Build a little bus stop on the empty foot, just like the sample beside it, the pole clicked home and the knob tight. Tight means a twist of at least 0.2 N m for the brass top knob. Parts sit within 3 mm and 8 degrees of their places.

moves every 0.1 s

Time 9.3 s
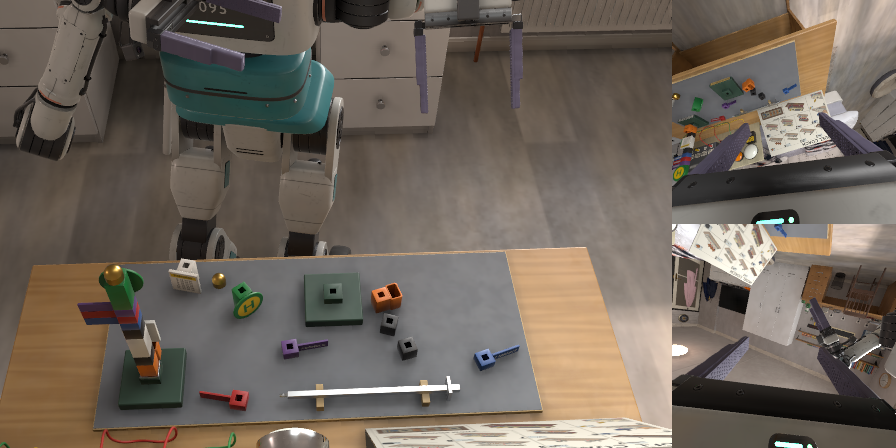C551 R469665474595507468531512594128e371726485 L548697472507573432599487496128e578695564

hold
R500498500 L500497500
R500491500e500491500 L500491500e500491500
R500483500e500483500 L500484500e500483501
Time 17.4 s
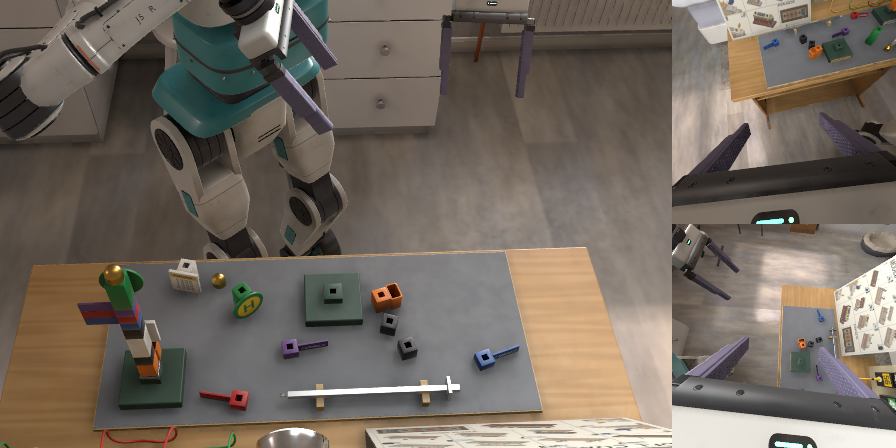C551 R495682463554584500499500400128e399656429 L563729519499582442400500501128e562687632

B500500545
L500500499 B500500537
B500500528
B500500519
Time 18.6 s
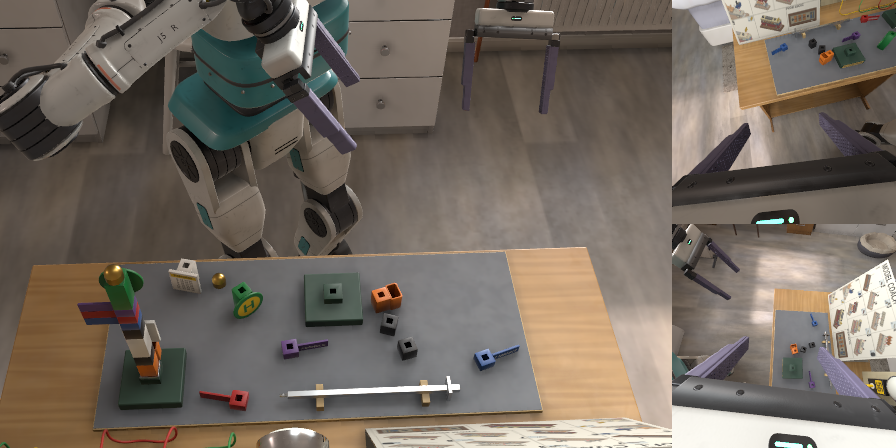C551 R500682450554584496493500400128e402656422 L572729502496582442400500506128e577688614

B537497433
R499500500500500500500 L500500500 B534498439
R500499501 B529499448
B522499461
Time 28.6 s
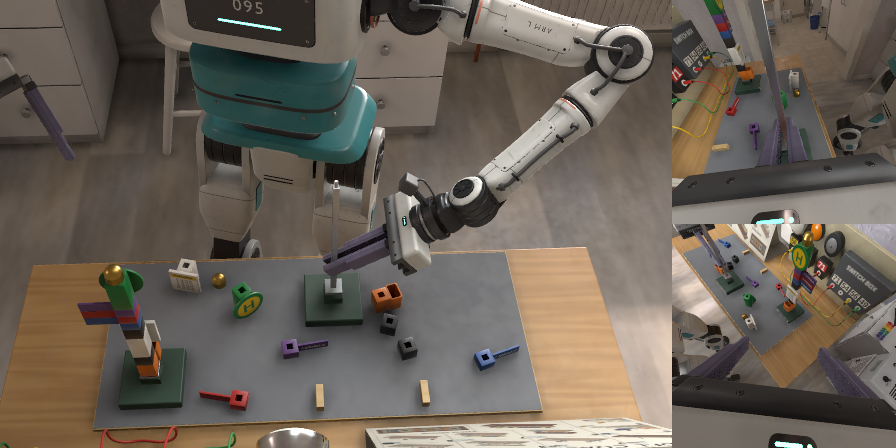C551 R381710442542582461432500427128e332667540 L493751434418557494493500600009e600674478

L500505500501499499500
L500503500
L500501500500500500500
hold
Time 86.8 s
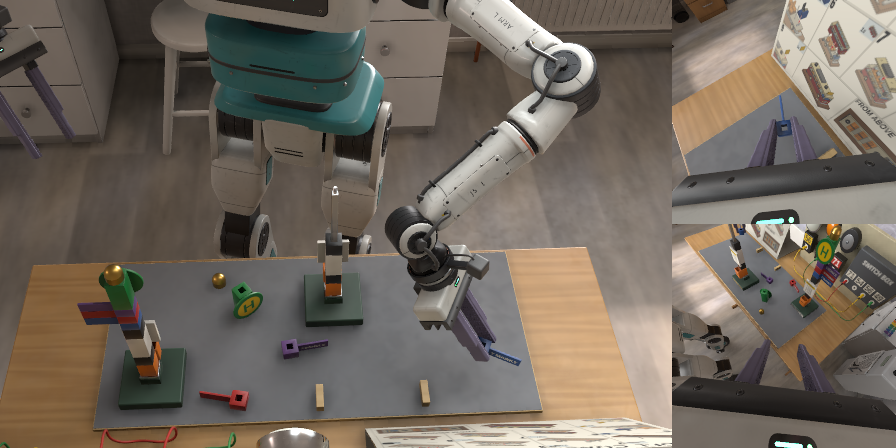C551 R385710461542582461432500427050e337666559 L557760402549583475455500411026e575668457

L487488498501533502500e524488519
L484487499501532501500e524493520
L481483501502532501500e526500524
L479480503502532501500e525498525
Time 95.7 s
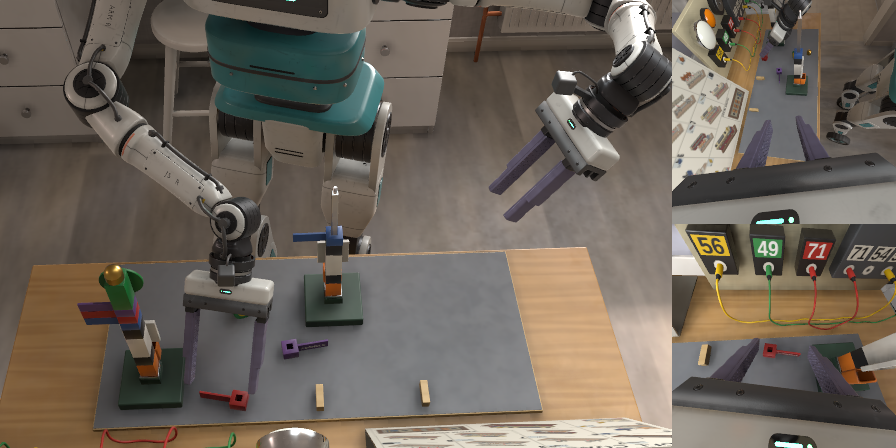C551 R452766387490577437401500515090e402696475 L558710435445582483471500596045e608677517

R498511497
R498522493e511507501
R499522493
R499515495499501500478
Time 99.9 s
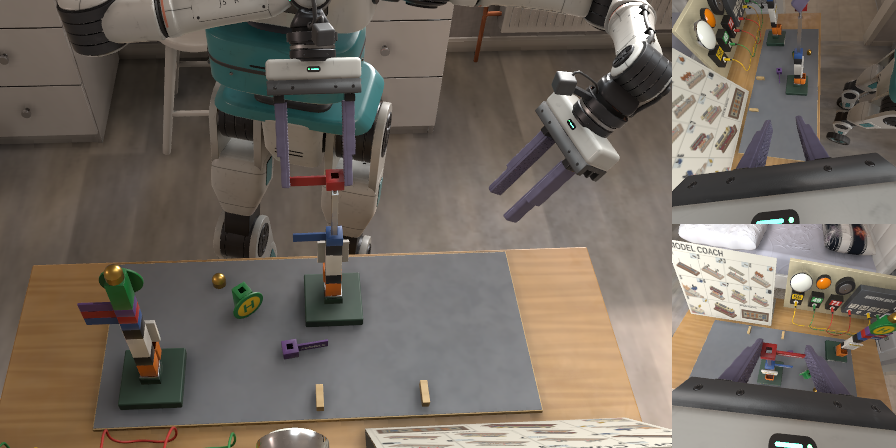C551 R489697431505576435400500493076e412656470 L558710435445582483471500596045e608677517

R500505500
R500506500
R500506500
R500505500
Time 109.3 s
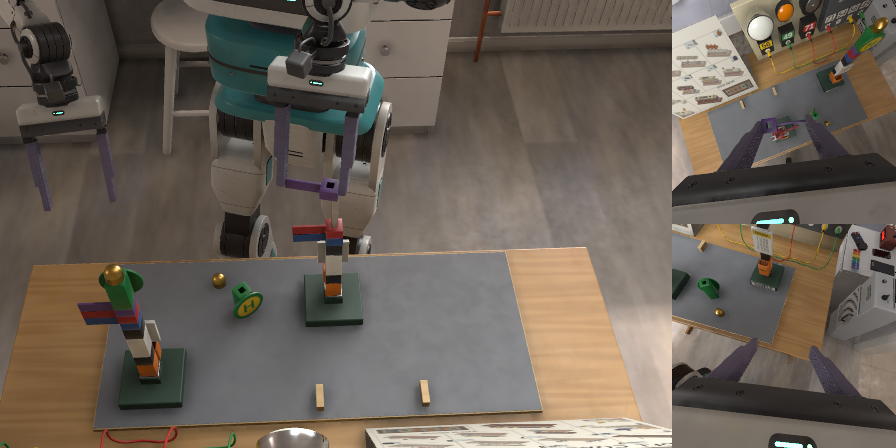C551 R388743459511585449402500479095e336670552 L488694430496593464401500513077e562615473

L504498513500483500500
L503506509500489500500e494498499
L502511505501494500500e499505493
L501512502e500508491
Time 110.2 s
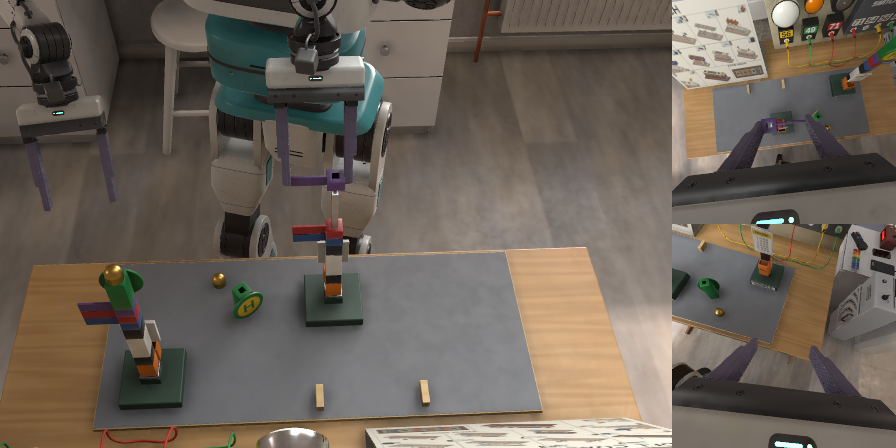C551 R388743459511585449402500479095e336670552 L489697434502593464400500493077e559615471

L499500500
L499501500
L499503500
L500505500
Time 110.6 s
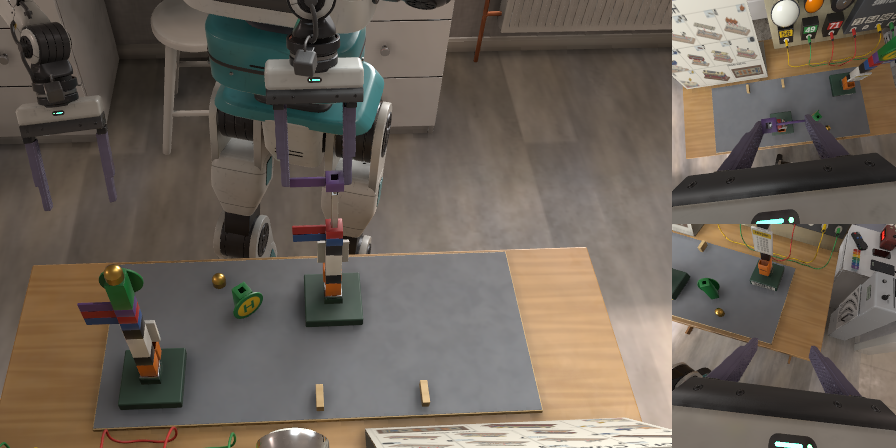C551 R388743459511585449402500479095e336670552 L489698434503593465400500493077e559615471

L500505500
L500505500
L500505500
L500505500
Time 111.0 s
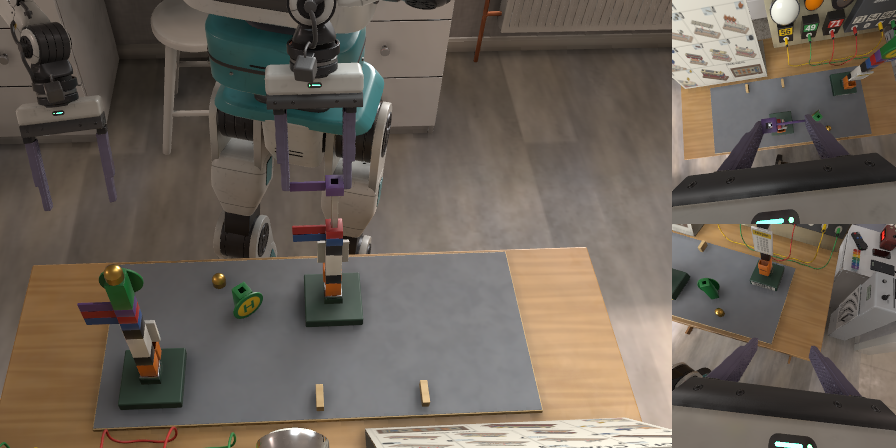C551 R388743459511585449402500479095e336670552 L489700434502593464400500493077e558615470

L500506500
L500506500
L500505500
L500504500
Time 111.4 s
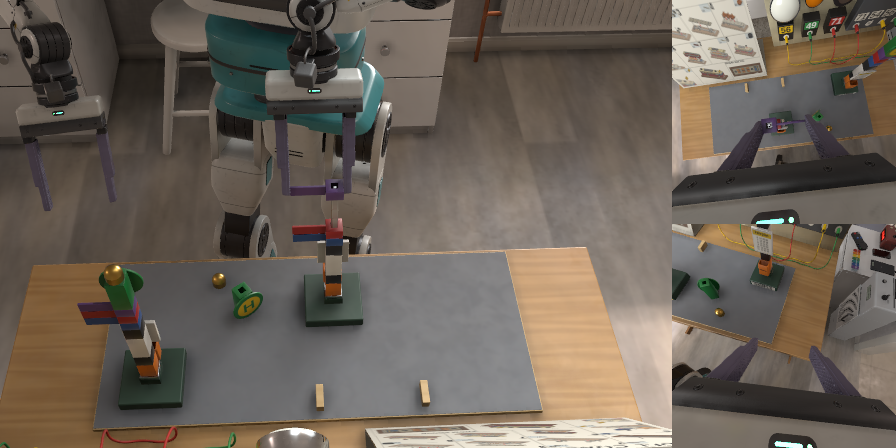C551 R388743459511585449402500479095e336670552 L489703434503593464400500493077e558616469

L500503500
hold
hold
hold
L500510500
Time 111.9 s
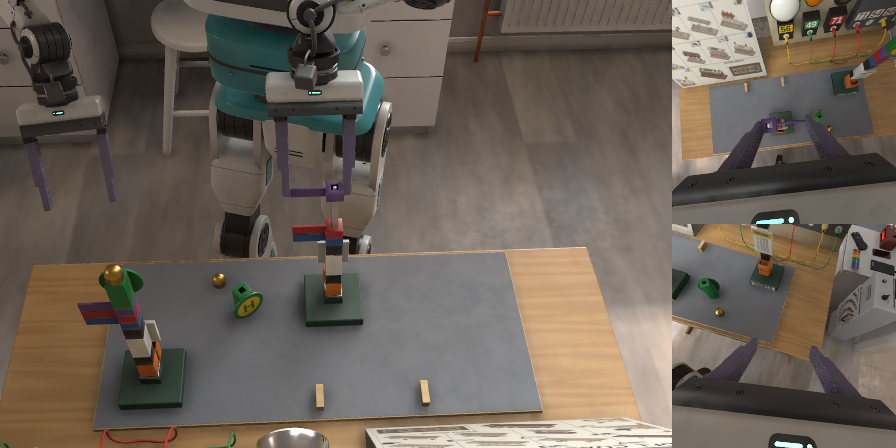C551 R388743459511585449402500479095e336670552 L489703434503593464400500493077e558616469

L500522500
L500532500499500500500e491506490
L500535500e489507489
L500529500
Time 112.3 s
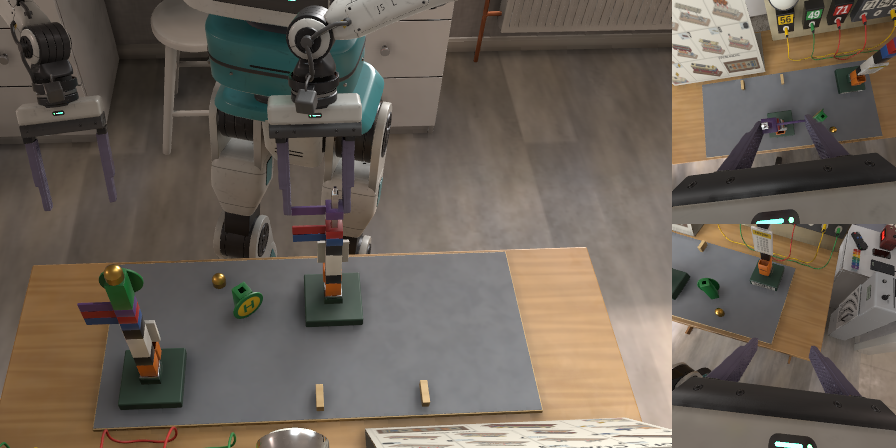C551 R388743459511585449402500479095e336670552 L489716434503593464400500493077e554619465

L500519500e497511489
L500509500e501509493
L500503500
hold
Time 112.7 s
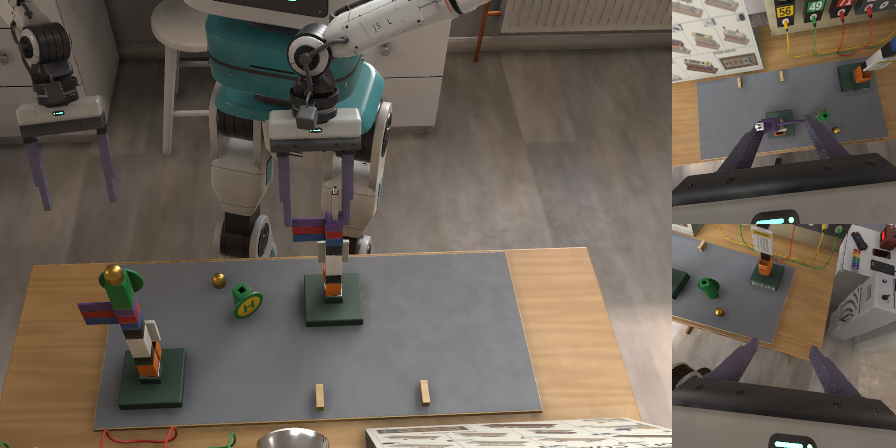C551 R388743459511585449402500479095e336670552 L489721434503593464400500493077e553622462

hold
L500500500500500500519
hold
hold
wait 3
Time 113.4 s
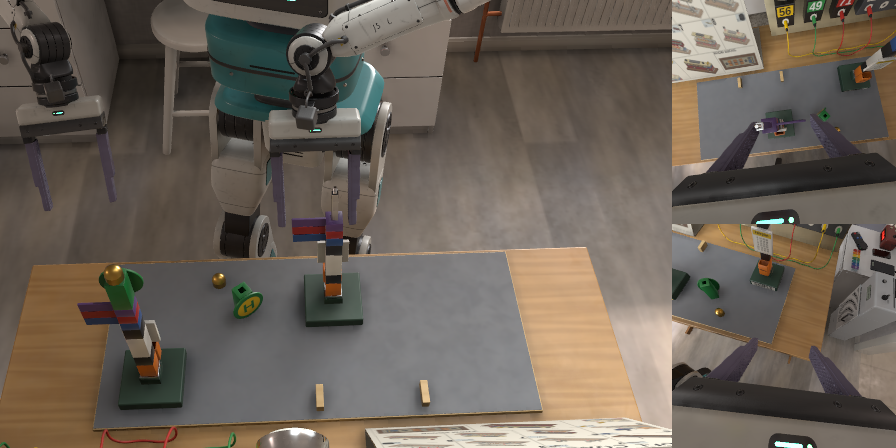C551 R388743459511585449402500479095e336670552 L489721434503593464400500493096e553622462

hold
hold
L500495508
L499489516
L498484522
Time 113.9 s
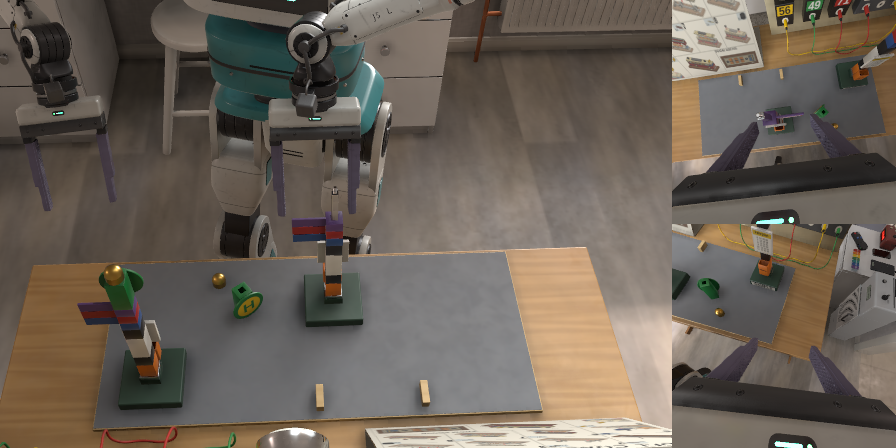C551 R388743459511585449402500479095e336670552 L489718439502593463400500493096e554621463

L498482523
L499483520
L499487515
L500493507
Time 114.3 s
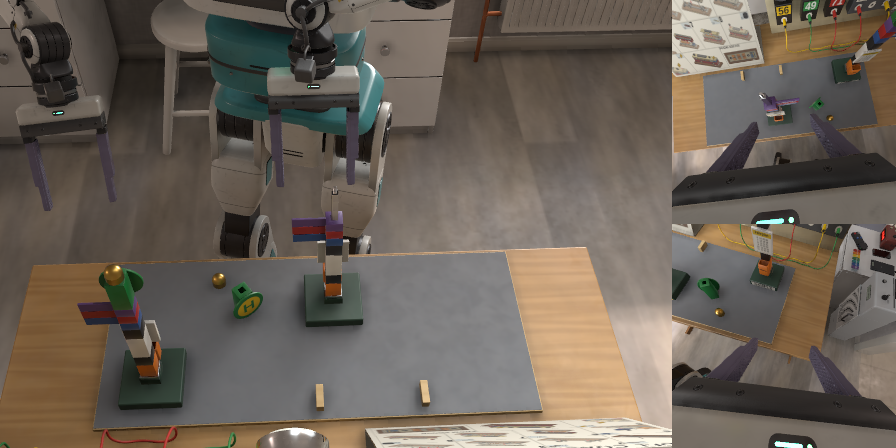C551 R388743459511585449402500479095e336670552 L488711447503593463400500493096e554616467

L500498502
hold
hold
L493498496499508500500e502500500
L486496492498516500496e503502499
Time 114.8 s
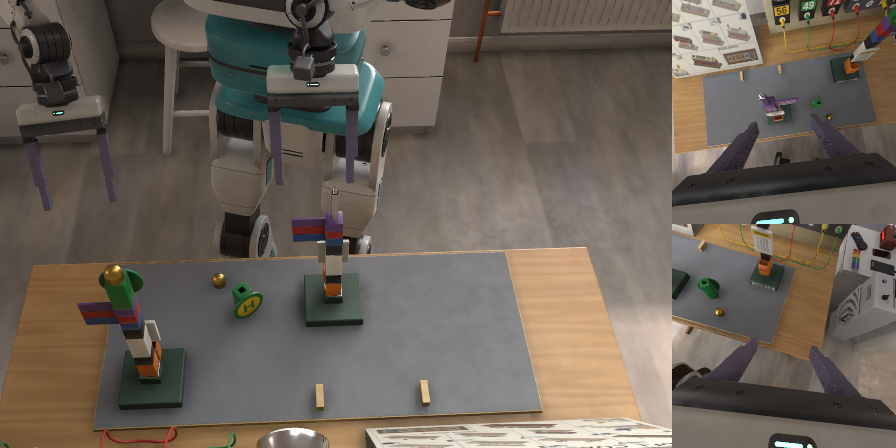C551 R388743459511585449402500479095e336670552 L487711446501593463400500498096e555616467

L480495487498523501500e507507496
L475496484498529501488e510512493
L474500481497533501500e511516491
L475503481497534501500e512520490
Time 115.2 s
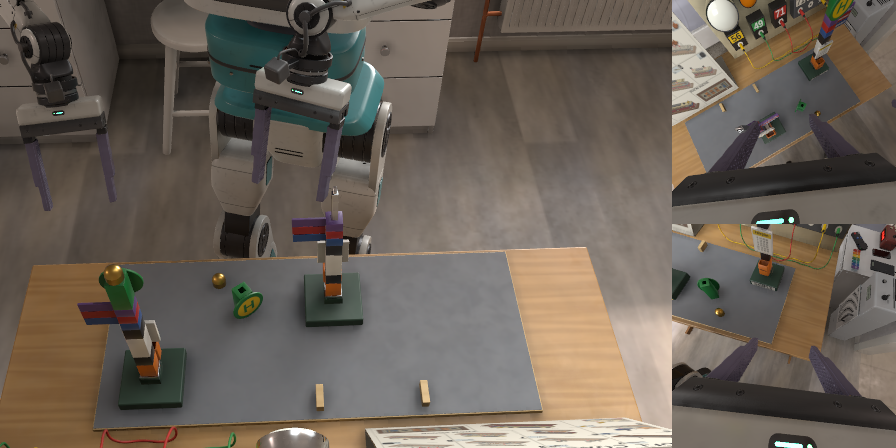C551 R388743459511585449402500479095e336670552 L477709439484592463408500539084e558621465

L476507481497534502500e512523488
L478510480498534502500e511526487
L481514480498534502500e509528487
L482517481498535502500e505530486
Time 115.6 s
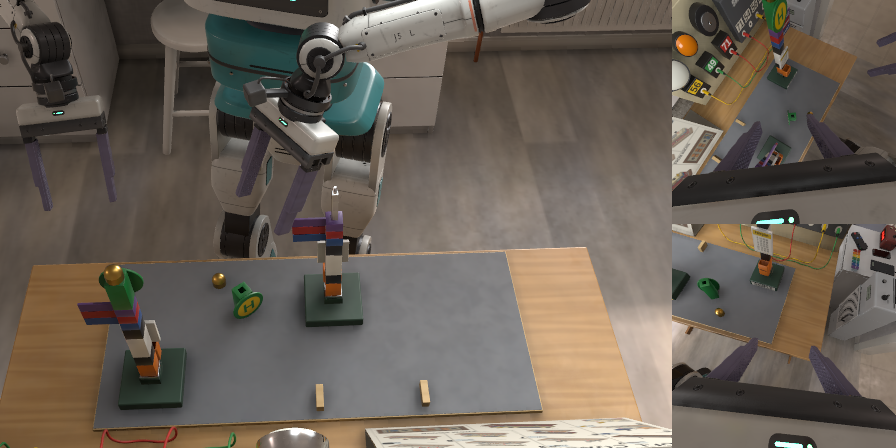C551 R388743459511585449402500479095e336670552 L467714431465590474439499579084e562632459

L483520481499535501500
L486523481499534501500
L488526483499534502500
L490527485499535502500
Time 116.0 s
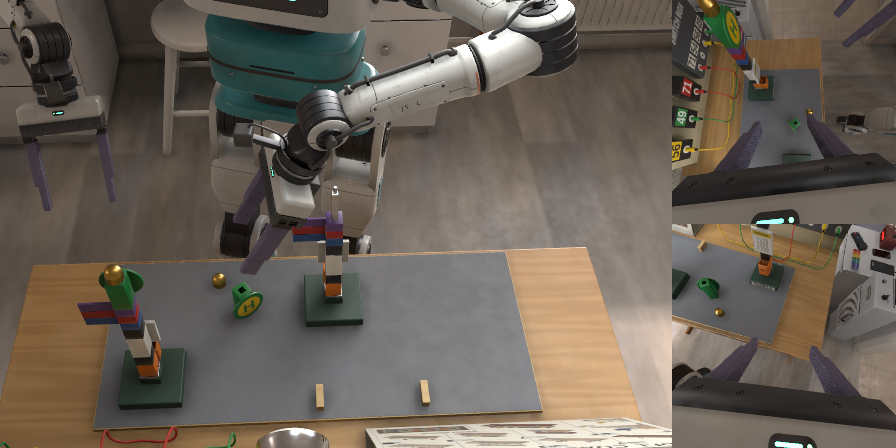C551 R388743459511585449402500479095e336670552 L461724423455589495486499599084e561648451

L491529487499535502500
L493531490499534503500e477533487
L496532495500534504500
L498532501500534504500
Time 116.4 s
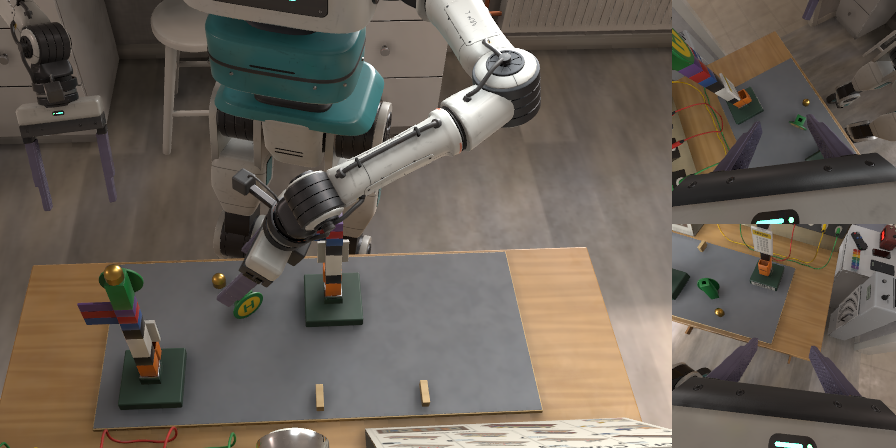C551 R388743459511585449402500479095e336670552 L458735419454587516531499595084e551664445

L501533509501532505500
L504534515502530505500
L504533517502523504500e480523499
L503530516502516503500e485518500
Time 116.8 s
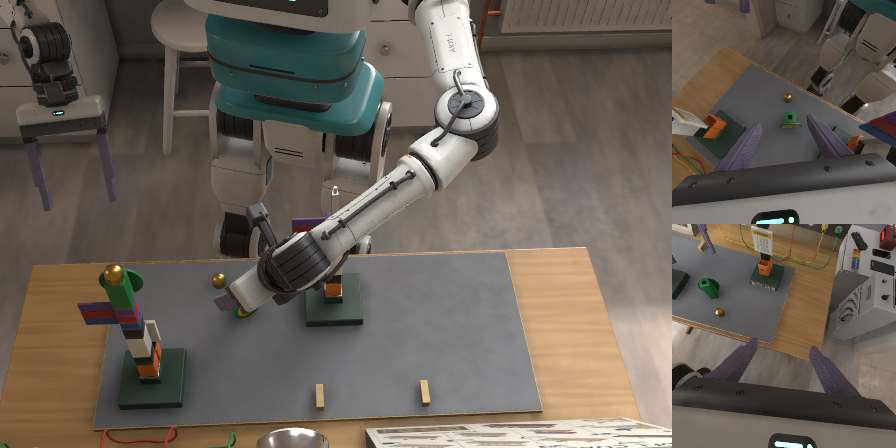C551 R388743459511585449402500479095e336670552 L459752424462583541573500568084e540677444

L502523509501508501500
L501517503500503500500
L500508500
hold
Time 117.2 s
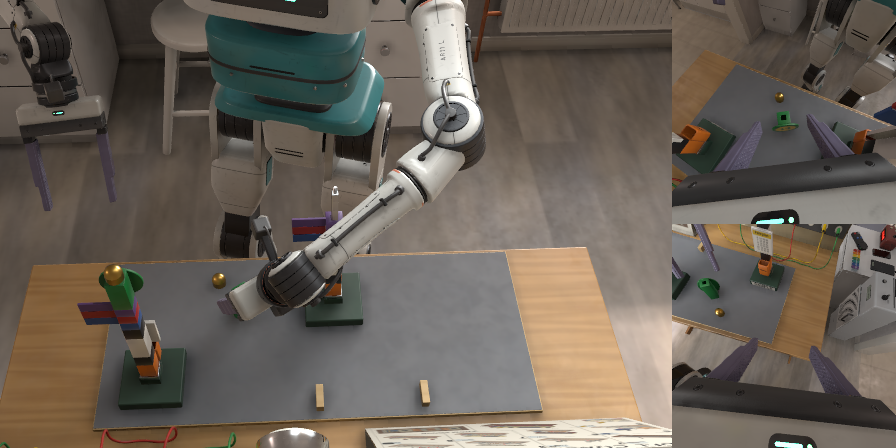C551 R388743459511585449402500479095e336671552 L460759427465582545579500562084e537682444

hold
hold
L500500500
L499506501
L498517503500499500500
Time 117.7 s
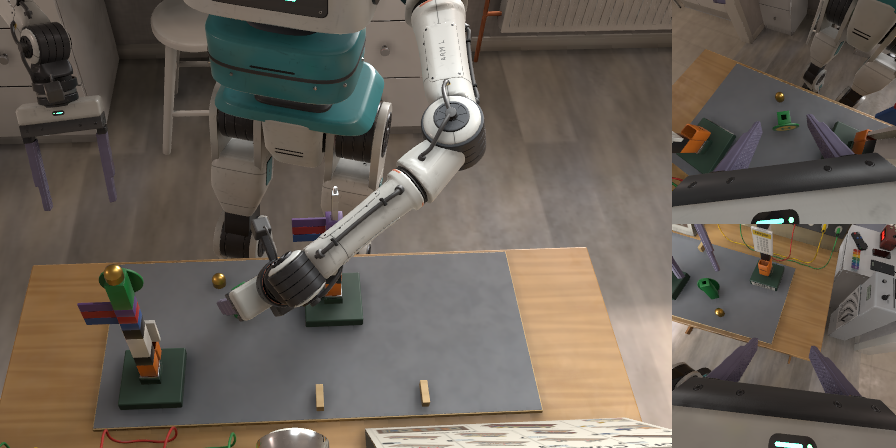C551 R388743459511585449402500479095e336671552 L459760427465582545578500562084e537682444

L497525505
L496527505
L496524504
L498518503e494507502
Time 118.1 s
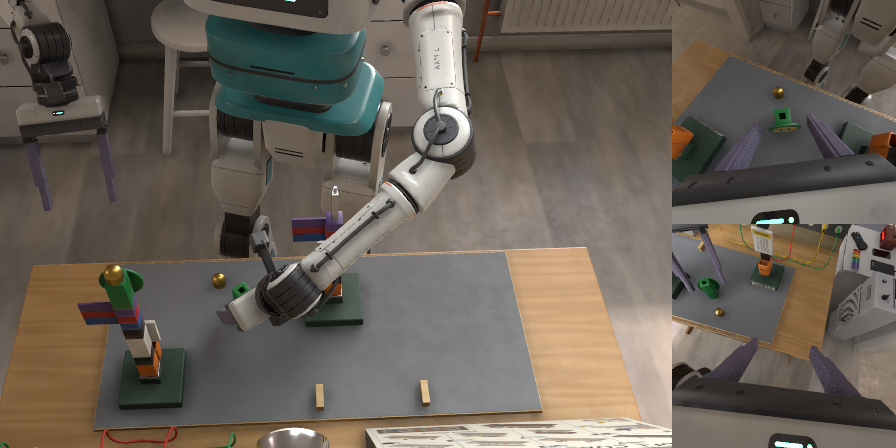C551 R388743459511585449402500479095e336671552 L458771429464582545578500563084e534689445

L499511501500500500466
L499505500
hold
L500500500
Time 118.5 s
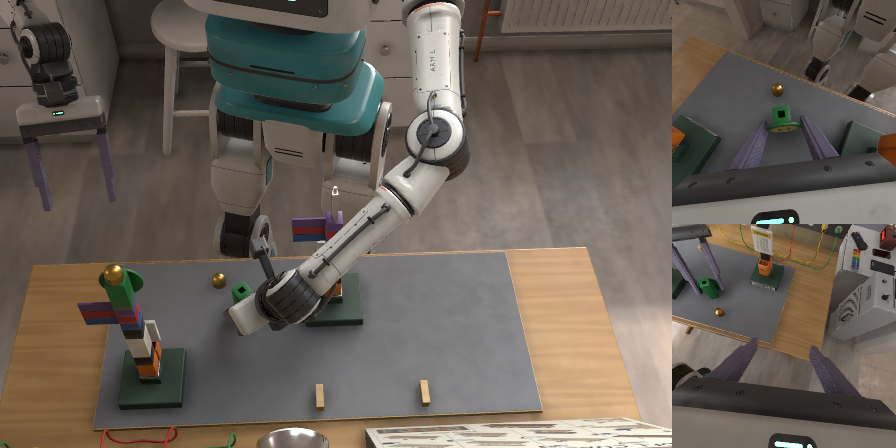C551 R388743459511585449402500479095e336670552 L457774429464582545578500563059e533690446

hold
hold
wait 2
L500488498500499500500
L500475493499497500500
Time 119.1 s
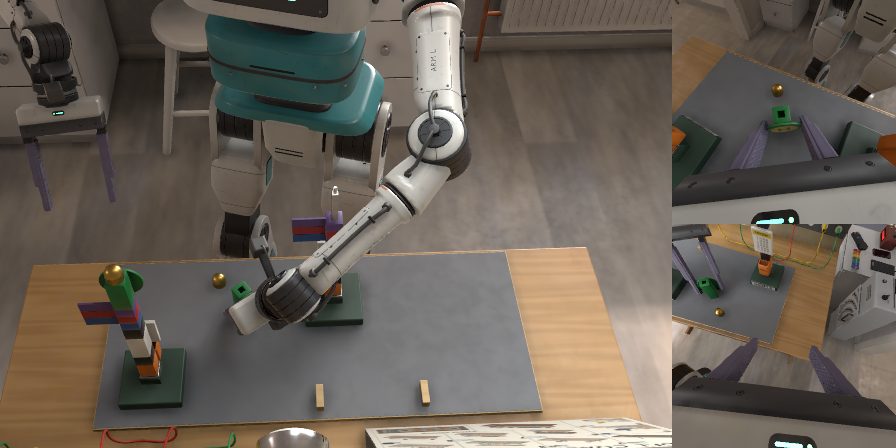C551 R388743459511585449402500479095e336670552 L458774430464582545578500563059e534689446

L501470479498491498500
L501471465497484497500e507478496
L500473457496477495500e506475496
L499474457495472494500
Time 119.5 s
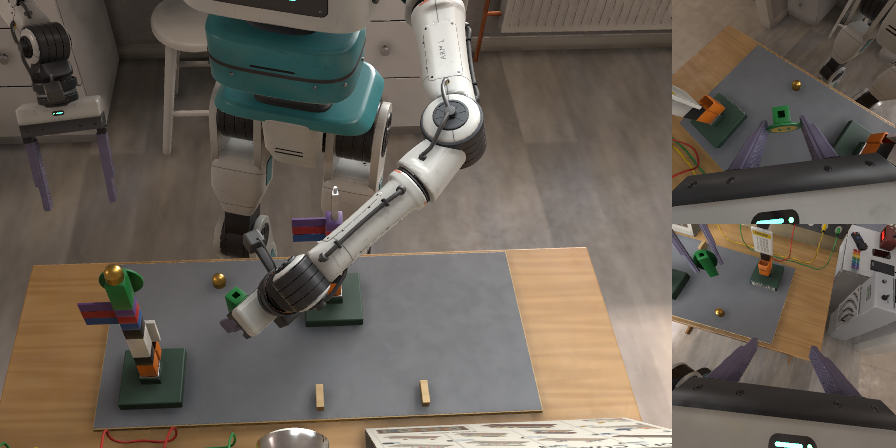C551 R388743459511585449402500479095e336670552 L458760416459586532561500579059e537679444

L497475472495473494500
L493474491496476494500
L488472513498477493500
L482470529499476494500e505457502
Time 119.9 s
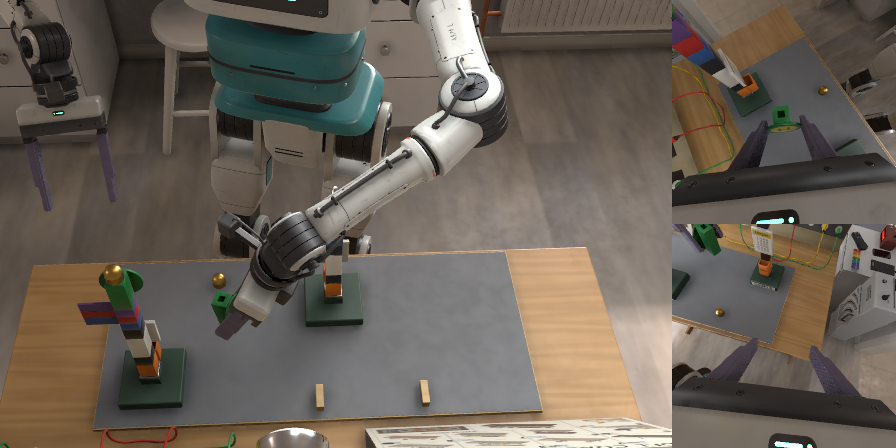C551 R388743459511585449402500479095e336670552 L455748411460591511527501596059e543667444

L477477539500475497500e497457503
L473487543501474500500e487461504
L471500536501474502500e476465505
L472509526501476503500e466472505
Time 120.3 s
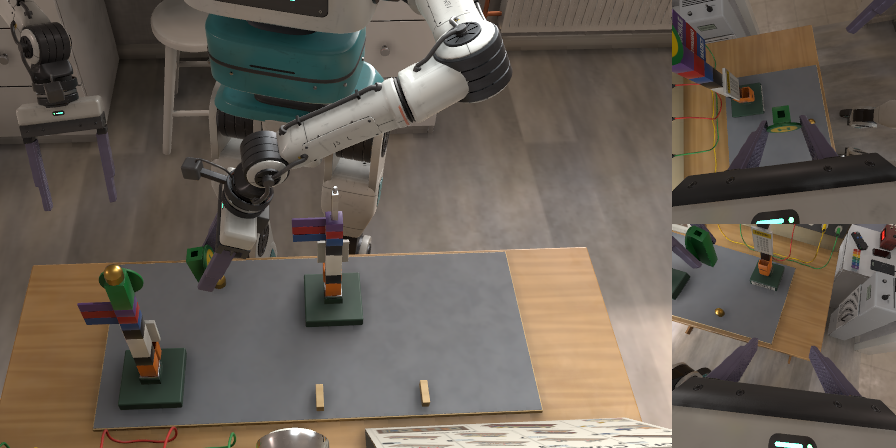C551 R388743459511585449402500479095e336670552 L443742427460591494489502599059e537648445

L473514520501477504500e462482505
L474519515499478505500e466500501
L475523512498478505500e474522496
L474524510498478506500e479542493
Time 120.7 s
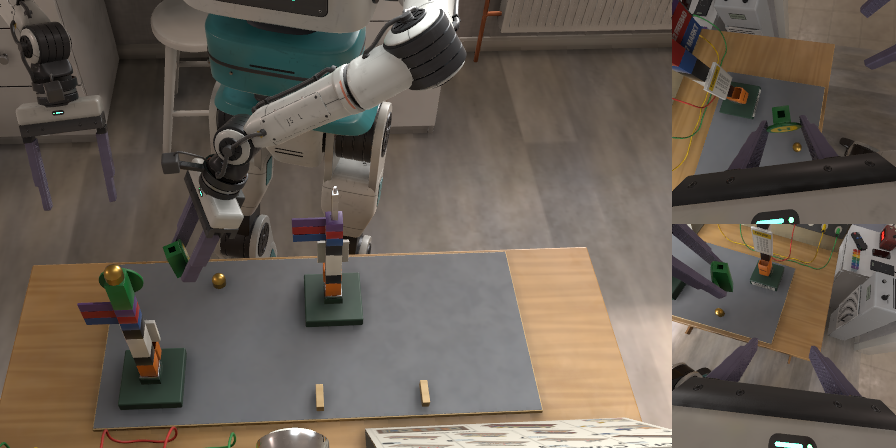C551 R388743459511585449402500479095e336670552 L432750434459589479457501590059e522648446

R500500500 L472530507497476507500e473551496
L471536505495474508500e464553502
L476535505495479506500e467548507
L484530503497487504500e474537509
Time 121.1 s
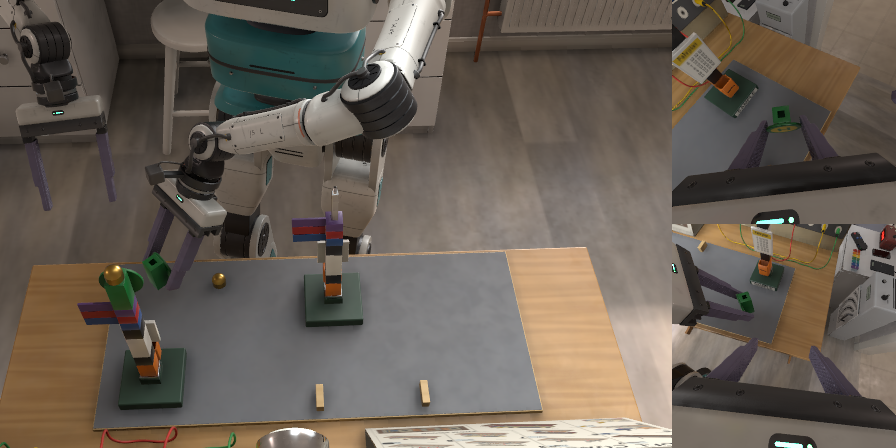C551 R388743459511585449402500479095e336670552 L420765437461583461429500570059e509670446

L493523500498493502500e487523506
L499516500e495513503
L500508500e499506501
Le501502500
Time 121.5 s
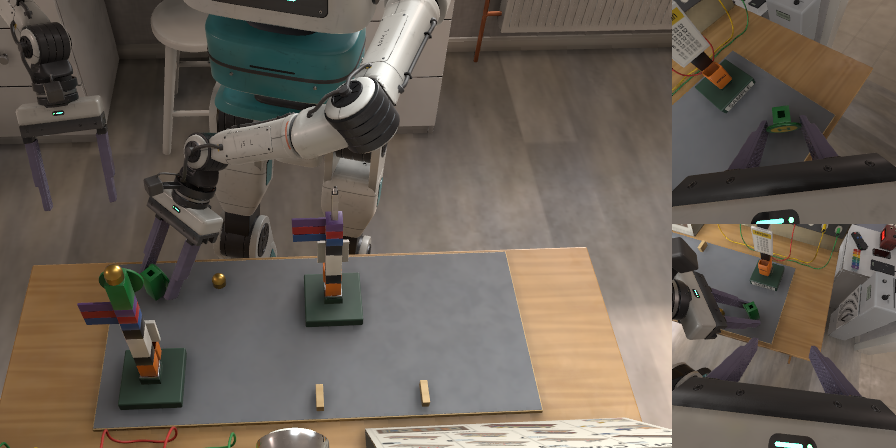C551 R388743459511585449402500479095e336670552 L418772437462582457425500566059e505677448

hold
hold
hold
L500502500
L500503500
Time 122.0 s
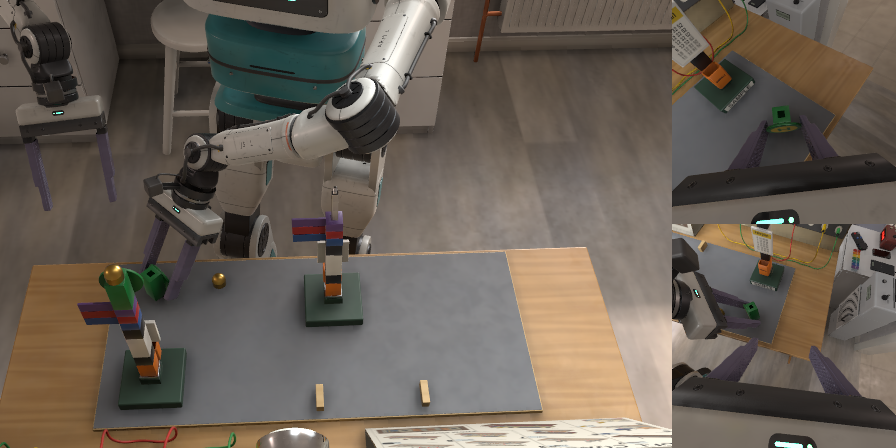C551 R388743459511585449402500479095e336670552 L418772437463582457425500566059e505678448

L500504500
L500503500
L500503500
L500504500
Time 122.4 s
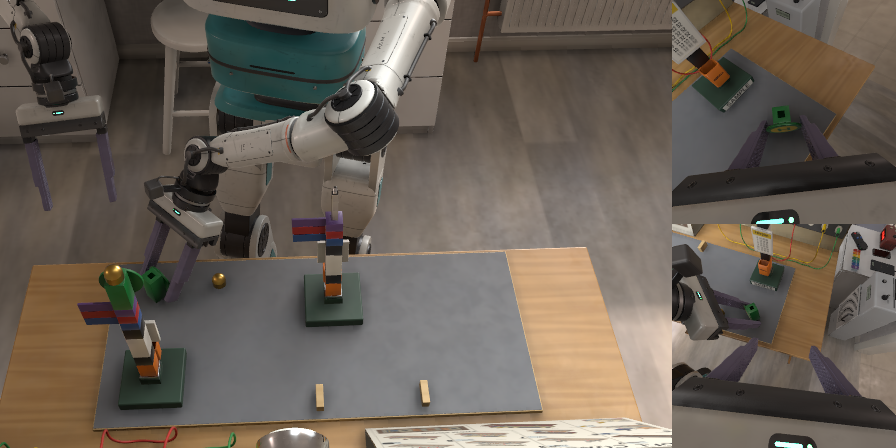C551 R388743459511585449402500479095e336670552 L418774437463582457425500566059e505679448

L500504500
L500500500
hold
hold
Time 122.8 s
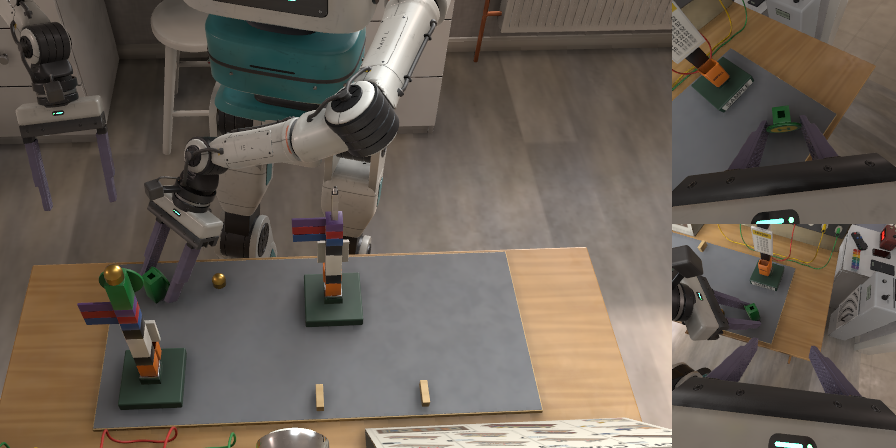C551 R388743459511585449402500479095e336670552 L418774437463582457425500566059e505679448

hold
hold
hold
L501500500500500500520
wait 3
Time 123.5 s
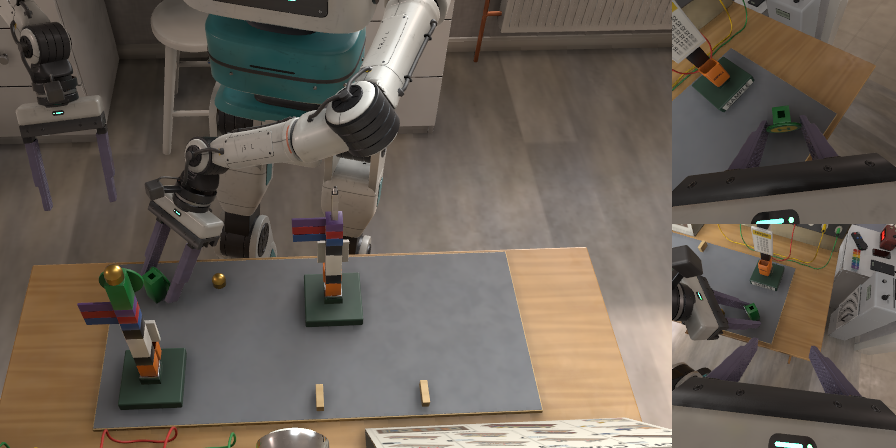C551 R388743459511585449402500479095e336670552 L418774437462582457425500566065e505679448

hold
hold
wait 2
L502487503
L506473506501499500500
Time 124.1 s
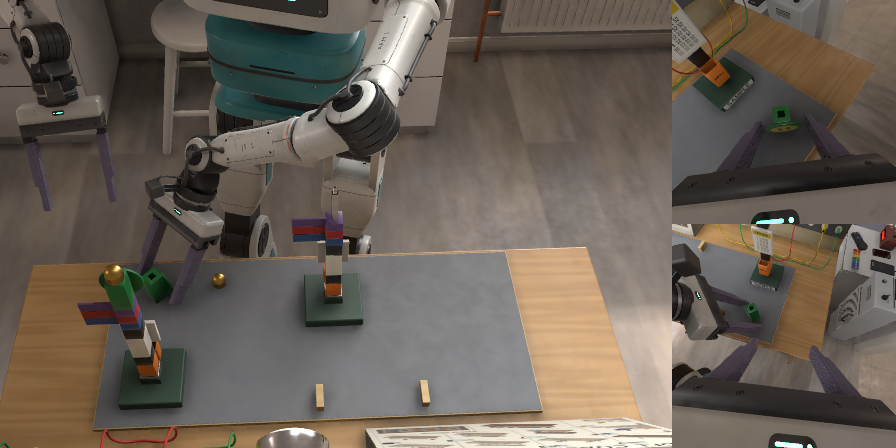C551 R388743459511585449402500479095e336670552 L419772438463582457425500566079e506678448

L515462511503495499500e510471494
L526458517505491497500
L538461522507487495500
R502500499500499500500 L548468523508485494500e520474496
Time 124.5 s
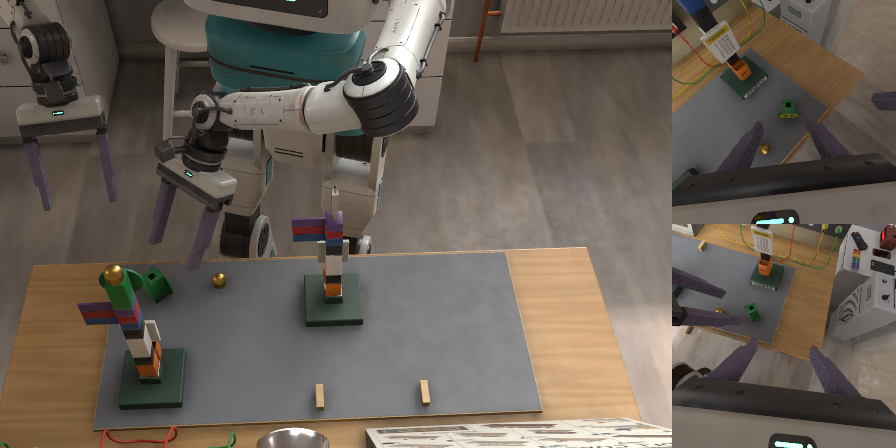C551 R388743459511585449402500479095e336670552 L430755445471586459417499556079e512665445

R509503491499493500500 L553476516506485496500e526478496
R518506482499486499486 L556480507504485497500e533483496
R529513472499480499500 L559479502505484497500e542483497
R538518465498476499460 L561477500508483497500e549481501
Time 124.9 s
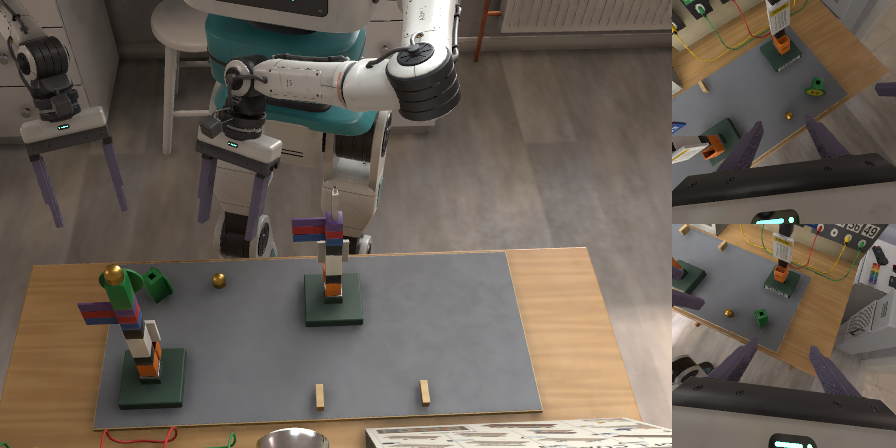C551 R395746452522584451408500461095e336672543 L453745450484590460407499536079e527657444

R543518466497474499460 L561475501511482496500
R544515472497474499471 L560474502512482496500
R537516480498479498500 L561475501510481497500
R526518486498486499500 L562477499508481498500e562489521
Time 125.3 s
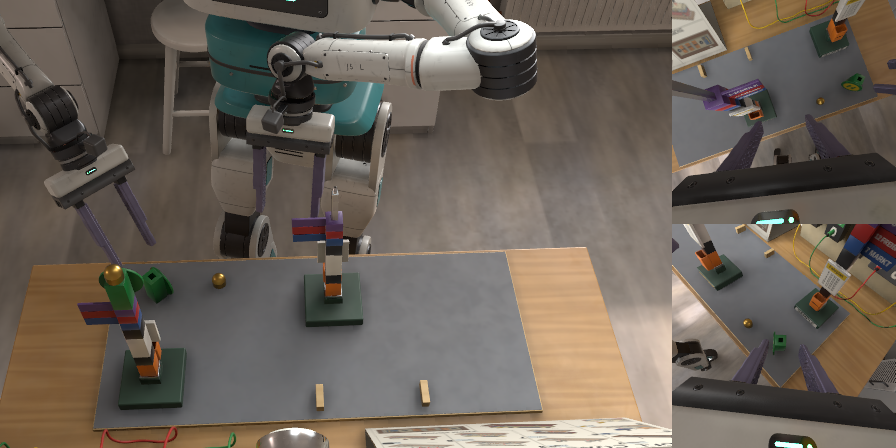C551 R414753439540582460429501430055e340677522 L480733450496596472401499510079e552650448

R513517493499493500500 L562480497506481499500e563493527
R504514498500497500500 L563482494503481499500e563499533
R500507500 L563485491500481499500e559504538
L564488489498481499500
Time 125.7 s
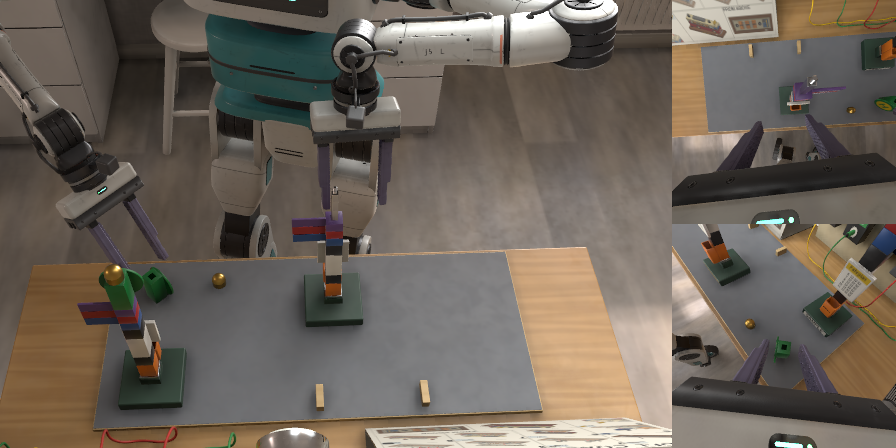C551 R417759438543582462434500425054e342680518 L503726449502597477401499486079e579649462

L565490487495482498500
R500500500 L565492485493482497500
L565494484492482495500
L565495483491482494500
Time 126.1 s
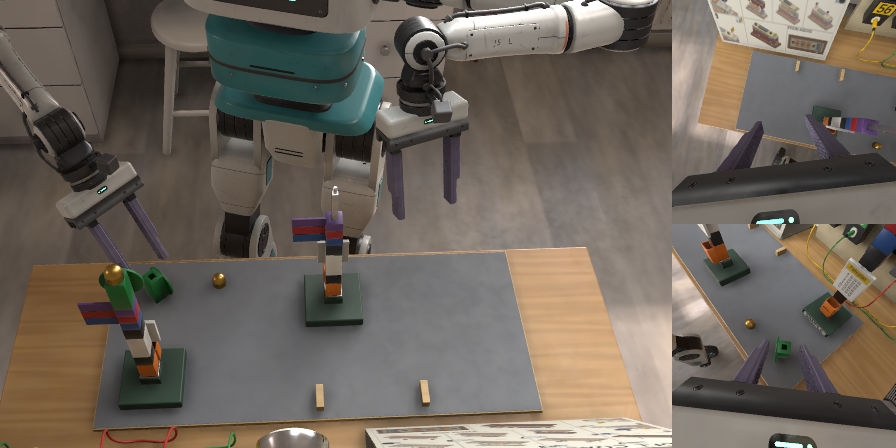C551 R417759438543582462434500425054e342680518 L535721442513594470410499457079e598659483

L564496482490483493500
L560497483490484493500
L551499485491487493500
L541500488493490493500
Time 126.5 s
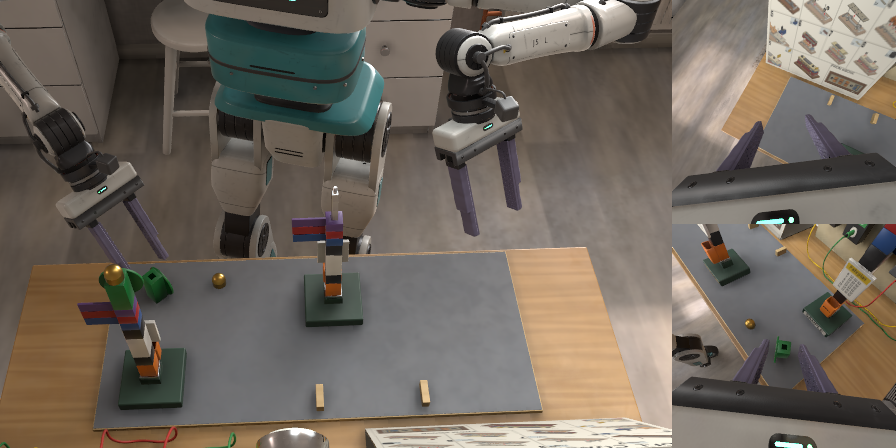C551 R417759438543582462434500425054e342680518 L557720436527589463420499440079e605667498

L529500491495493495500
L518500494496495496500
L509499497
hold
